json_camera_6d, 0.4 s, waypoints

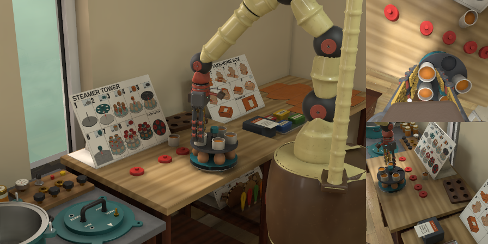R 66 46 2083, 0 94 35, 32 -33 89, 48. Base. Camera 928, 0 -93 -36
{"arm": {"position": [0.066, 0.046, 2.083], "rotation": [-0.946, -0.115, 0.302, 0.323, -0.335, 0.885], "gripper": 0.048}, "base": [0.000, 0.000, 0.000]}

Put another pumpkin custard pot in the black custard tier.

{"arm": {"position": [0.066, 0.054, 2.085], "rotation": [-0.946, -0.116, 0.302, 0.323, -0.335, 0.885], "gripper": 0.042}, "base": [0.000, 0.000, 0.000]}
